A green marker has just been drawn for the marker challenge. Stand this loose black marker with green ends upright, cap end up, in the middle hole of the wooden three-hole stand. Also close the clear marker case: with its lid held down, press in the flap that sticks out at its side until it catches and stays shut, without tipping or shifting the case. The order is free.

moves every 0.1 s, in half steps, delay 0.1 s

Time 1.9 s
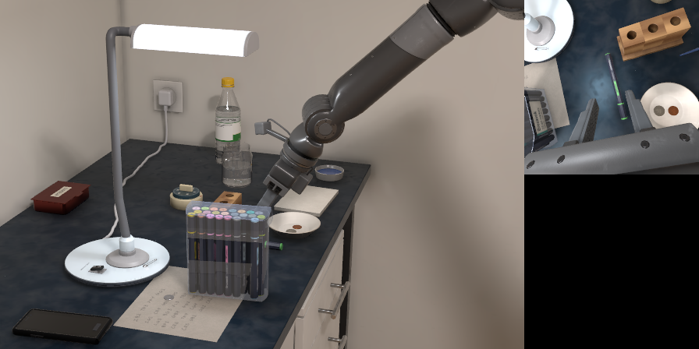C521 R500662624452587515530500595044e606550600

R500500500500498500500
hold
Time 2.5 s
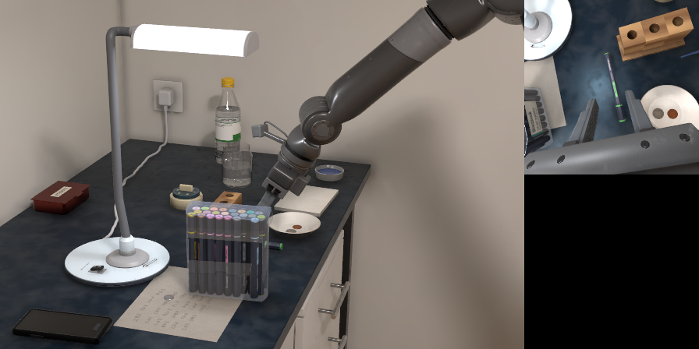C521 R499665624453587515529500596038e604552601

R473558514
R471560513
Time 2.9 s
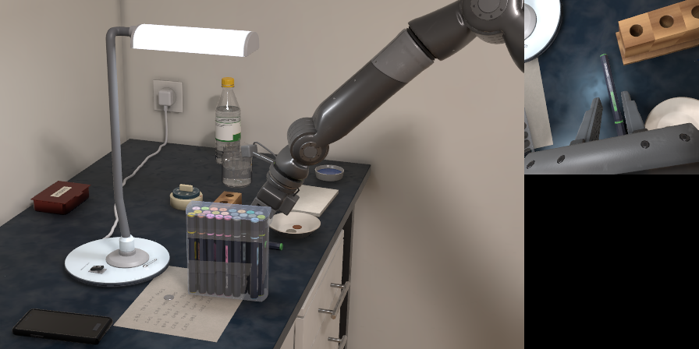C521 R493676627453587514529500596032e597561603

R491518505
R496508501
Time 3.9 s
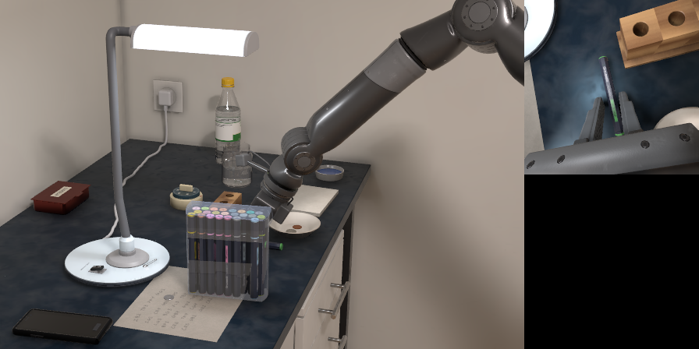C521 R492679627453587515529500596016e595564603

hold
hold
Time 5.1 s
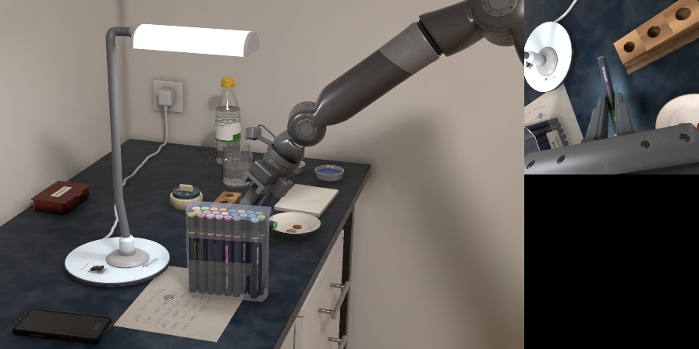C521 R490663628443582503552534578012e607561612

R496462522447548515500
R500468526445548513500
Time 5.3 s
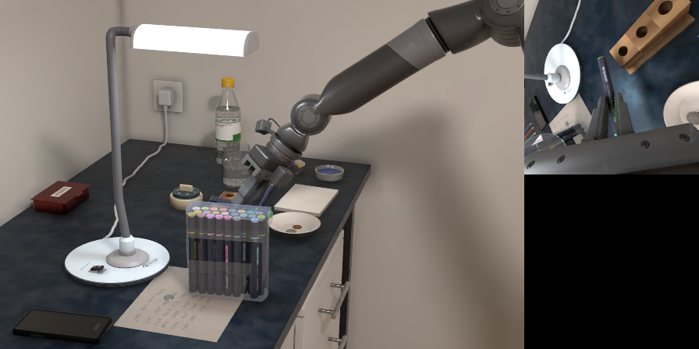C521 R489659630438579497562551559012e612563617

R501474527445550511500
R501476529446550509500
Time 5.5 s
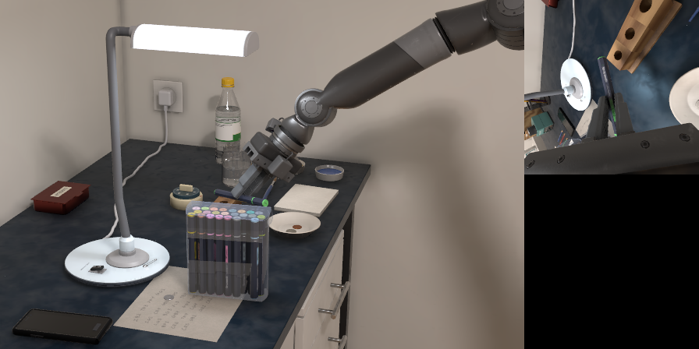C521 R490656633434575493569564535012e616565620

R501478529446550509500
R503480531446548507500
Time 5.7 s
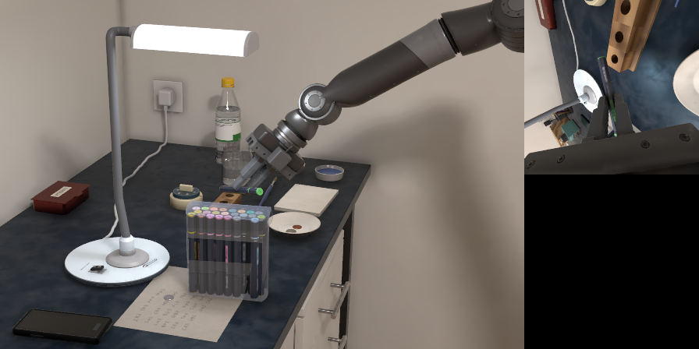C521 R490653637430571491571570508012e618566623

R501482529444548507500
R501484531442548504500
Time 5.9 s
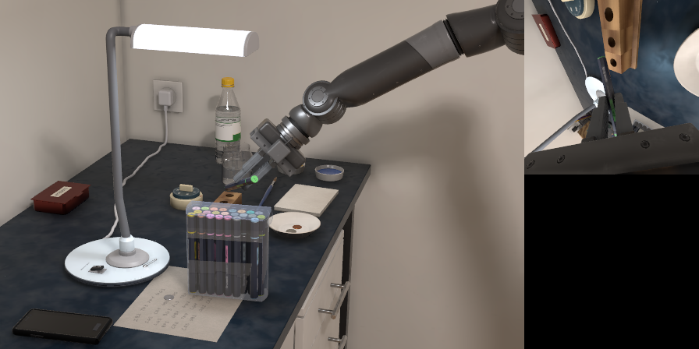C521 R490651640427567490568571480012e621568625

R501486531442548504500
R500486533444546505500
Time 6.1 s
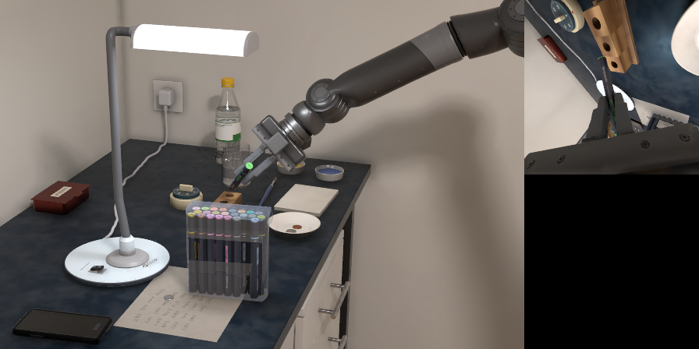C521 R490650643424564489561564453012e623570627

R500488533444546505500
R501488531442546504500
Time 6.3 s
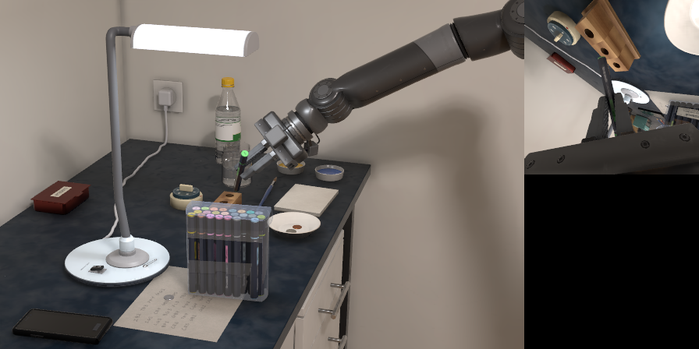C521 R490649647421560489550553431012e625571629

R499488530442544504500
R497490530442544504500
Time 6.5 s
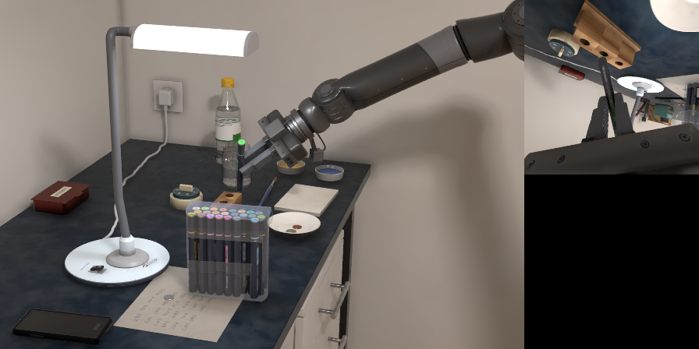C521 R490647650418557490536537414012e626572630

R497490528446540505500
R498492524454536506500
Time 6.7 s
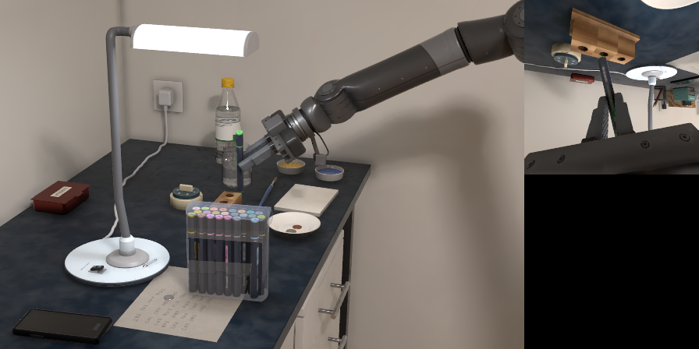C521 R490646653416553492521518404012e627574631

R499496518467526504500
R498498510477516502500
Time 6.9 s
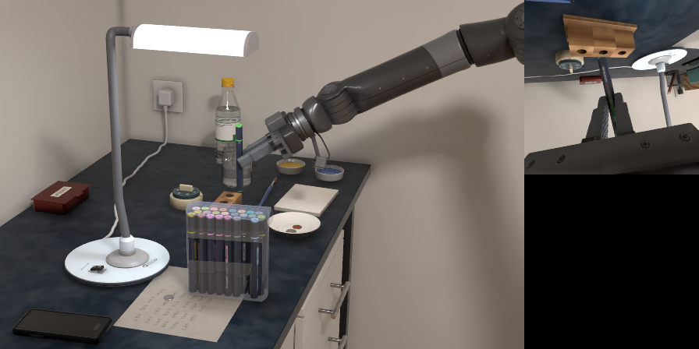C521 R490646655414550494510505401012e628575632

hold
R500498500498502500500
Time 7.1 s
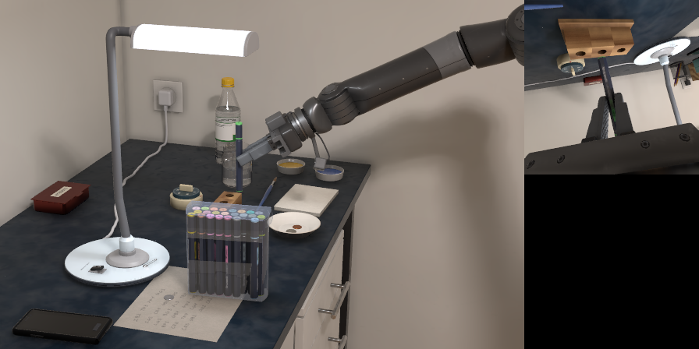C521 R490646656413550494507500400012e628575632

hold
hold
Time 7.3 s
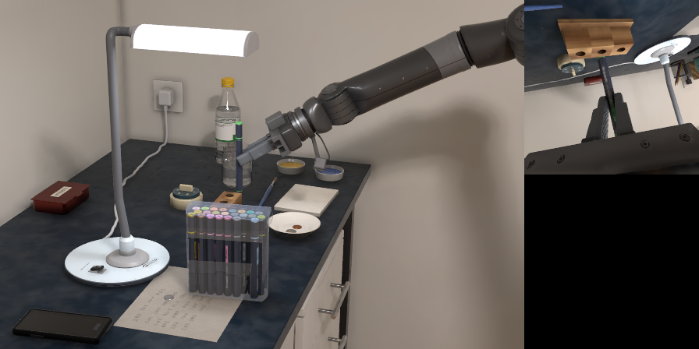C521 R490646656414550494507500400012e628575632

R488502500
R474504500
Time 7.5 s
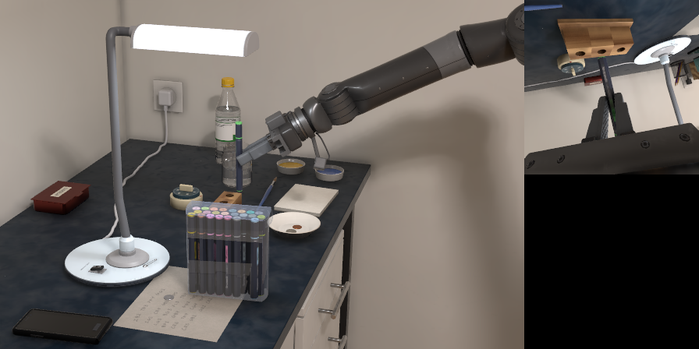C521 R489646656414550494507500400012e627575632

R466510498
R467512500
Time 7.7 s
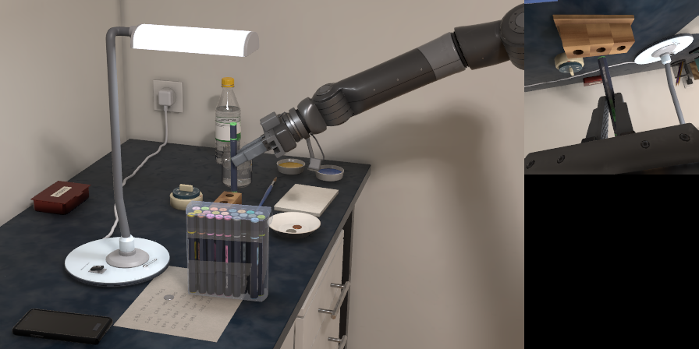C521 R485647656414550494507500400012e623577631

R476514500
R486516500
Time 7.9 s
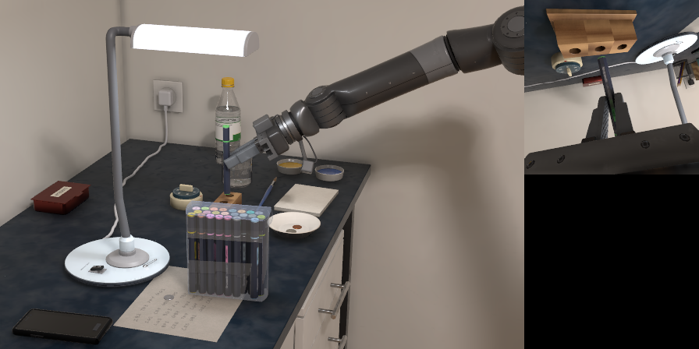C521 R482648656414550494507500400012e620579631

R492516499
R498516500
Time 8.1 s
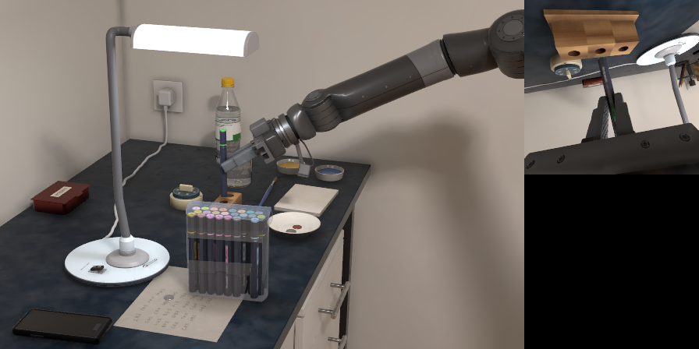C521 R481650656414550494507500400012e619580631

R500516502
R500518502
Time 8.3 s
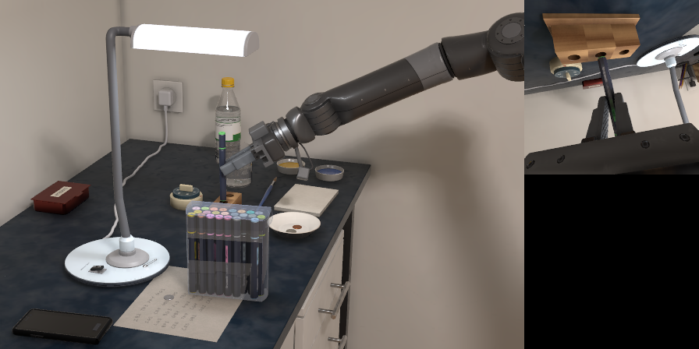C521 R481652656414550494507500400012e619582632

R500522500
R500526500
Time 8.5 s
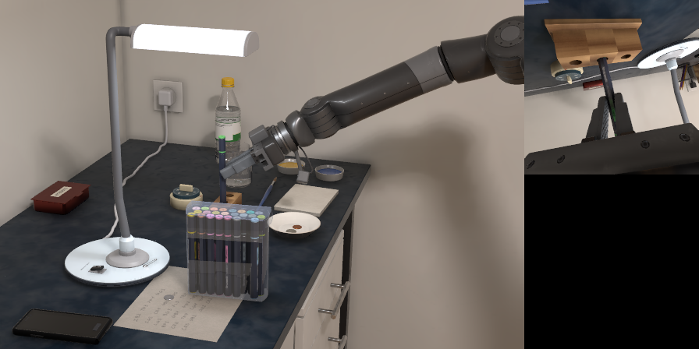C521 R481654656414550494507500400012e619584632

R500530500
R500528500
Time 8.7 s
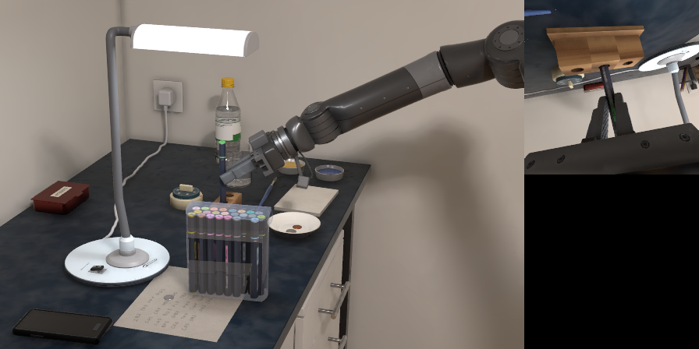C521 R481658656414550494507500400012e619586633

R500522500
R500518500
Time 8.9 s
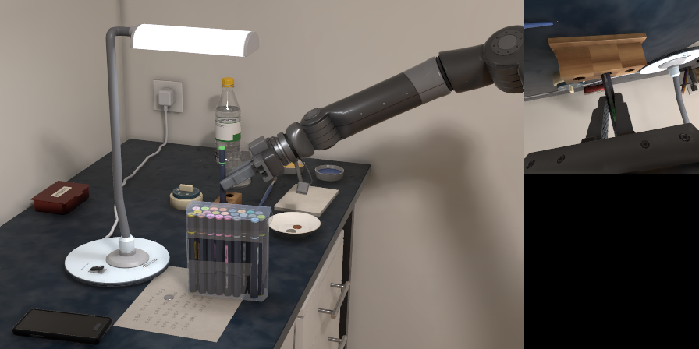C521 R481660656414550494507500400012e619587633

R500510500
hold
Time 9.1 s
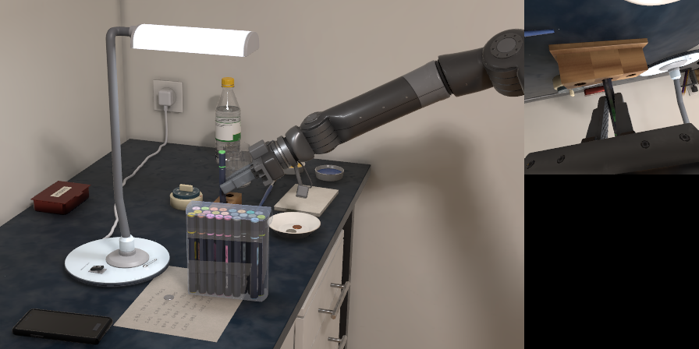C521 R481662656414550494507500400012e619589634

hold
R500500498500500500522
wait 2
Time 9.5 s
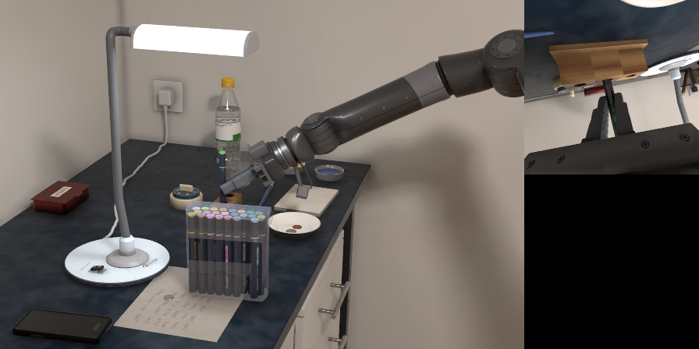C521 R481662656413550494507500400012e619589634

hold
hold
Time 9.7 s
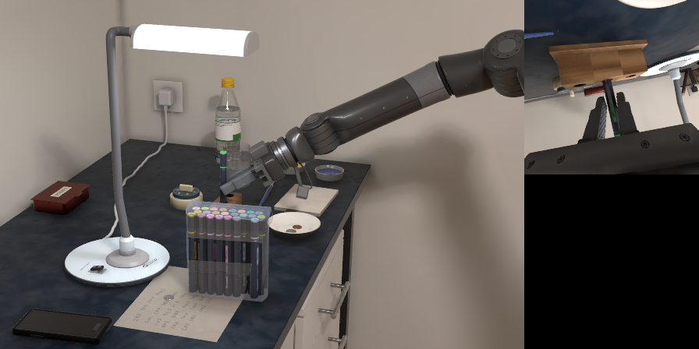C521 R481662656414550494507500400027e619589634

hold
hold
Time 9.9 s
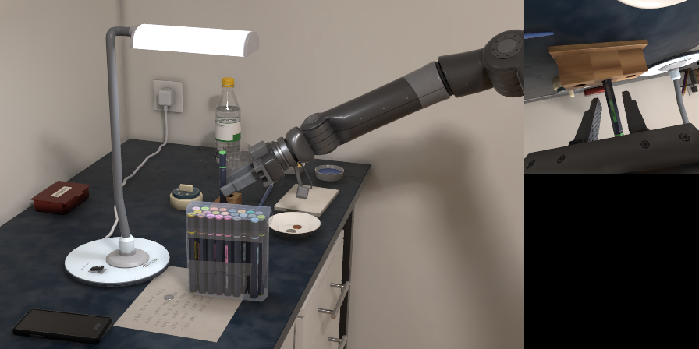C521 R481662656414550494507500400034e619589634

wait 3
R508496501
R518490499500498498500
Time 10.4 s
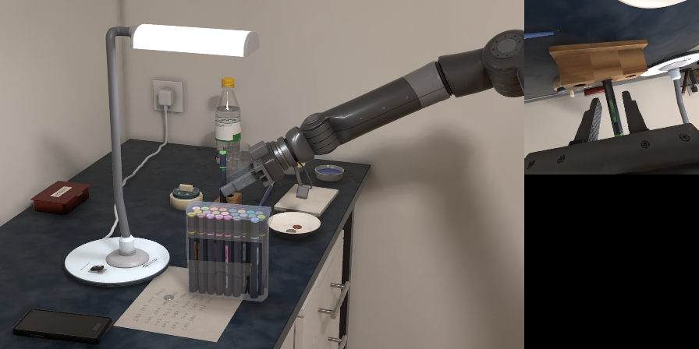C521 R481662656414550494507500400034e620589634

R536484492507492497500e521464498
R548484480516482493540e528450493
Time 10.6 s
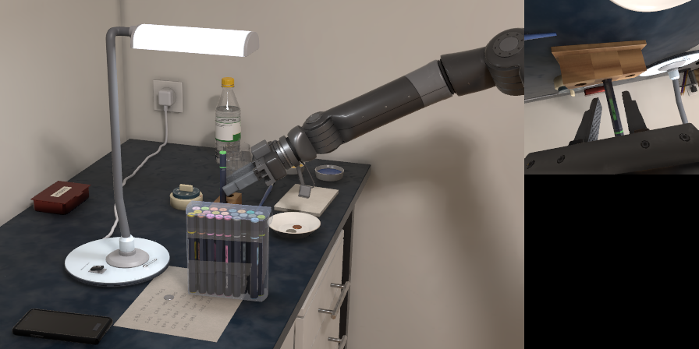C521 R484660655414551493508501400034e622585634

R557488463524468488540e523442486
R560494445533454483540e516436478
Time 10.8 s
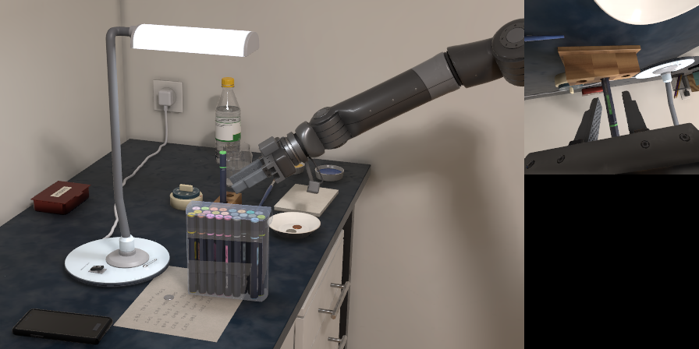C521 R489659653416554490517508402034e625579633

R562498438540444482540e508438475
R559502431541440485540
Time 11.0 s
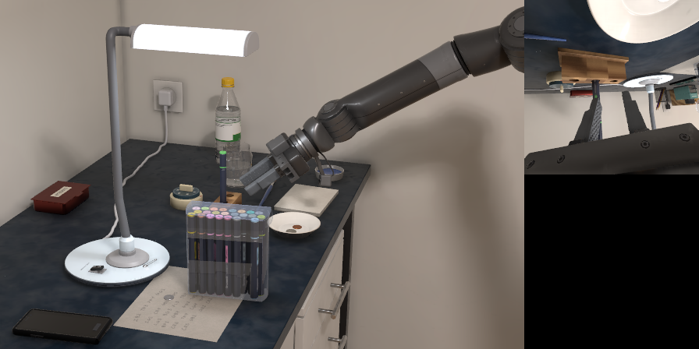C521 R496658646422561483535519408034e626573630

R557502431541438487540
R555502430542436489540
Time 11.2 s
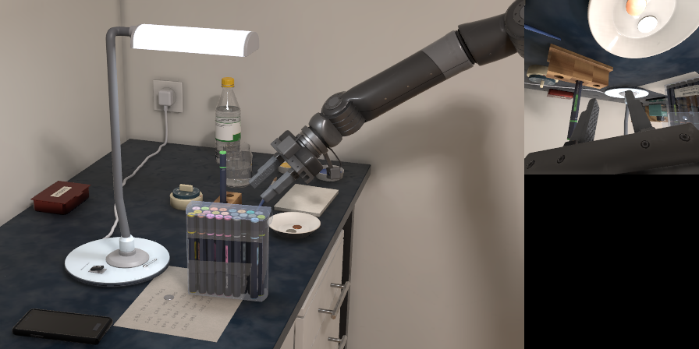C521 R502659639430568477555530422052e627568628

R553502430540434491540
R550502432538432492540
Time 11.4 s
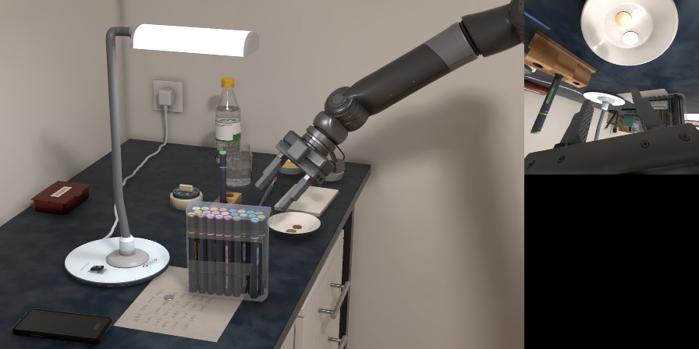C521 R508659632439574472573538443070e628563625

R546502433538432494536
R543502430535430496500
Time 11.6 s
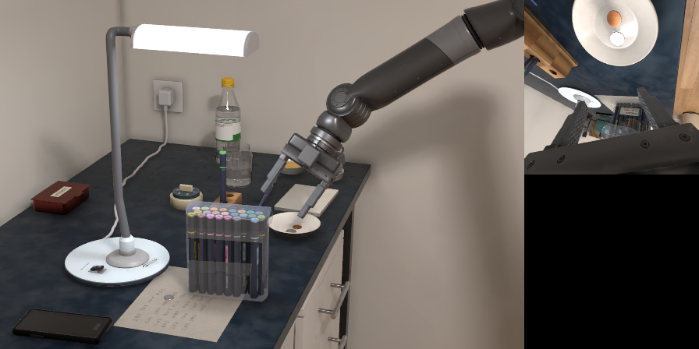C521 R513659624448580469585543469088e628559623

R539502430535430498500
R532500432533432498500
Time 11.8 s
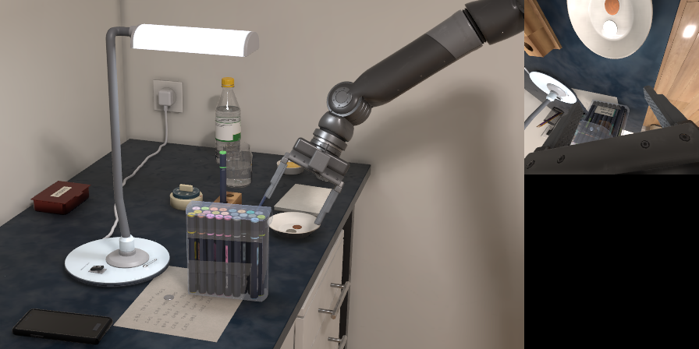C521 R518659617457585468590544497106e627556620

R524500431533432498500
R518500430531432495500
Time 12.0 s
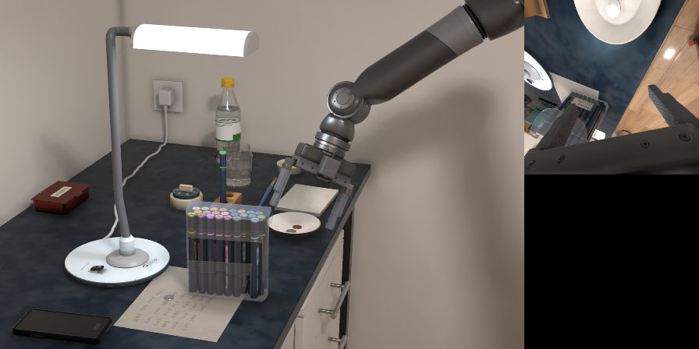C521 R521659609466589469587542526110e625554617

R510502429531430495500
R500500431531430495500
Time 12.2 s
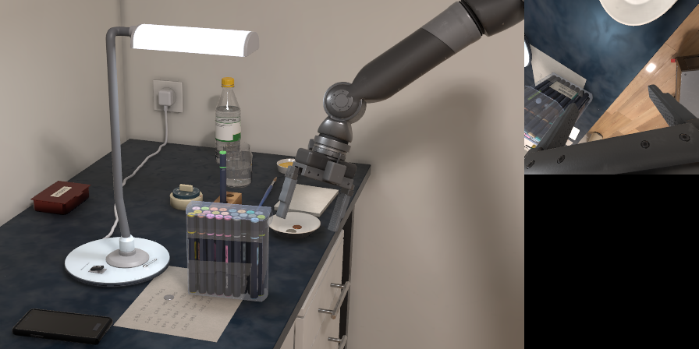C521 R523660602475593473578536552110e621551613

R488500429532432491500
R474498428532434489500
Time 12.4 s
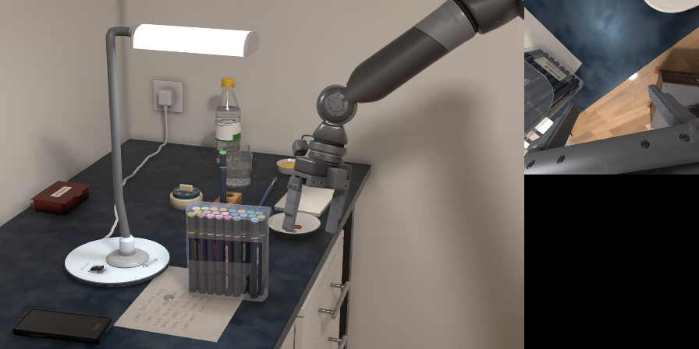C521 R522660594484596478561527574110e615550608

R461498432530440489500
R453496441526450488500
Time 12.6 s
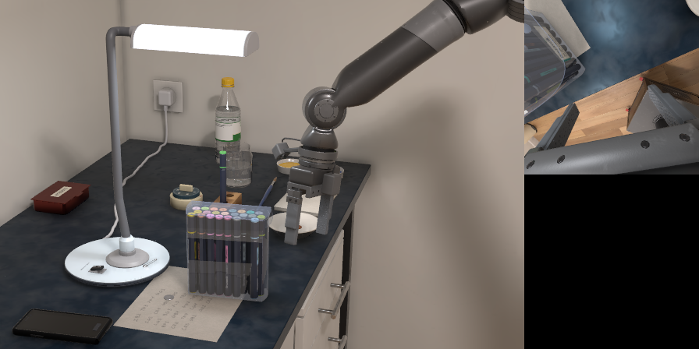C521 R519660586492599487542515590110e607550602

R461496457520464489500
R472498473513478494500
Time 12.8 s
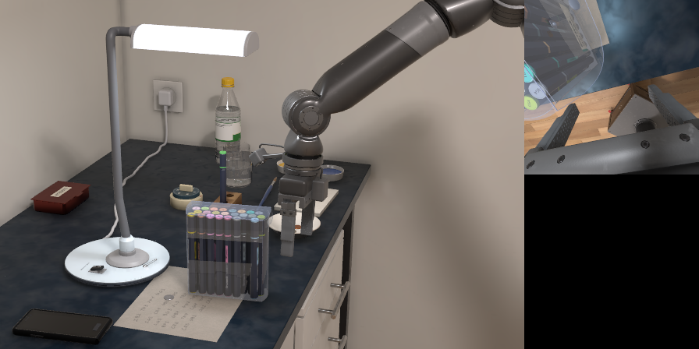C521 R514659580498600496526505596110e600552597

R486498487507490497500
hold
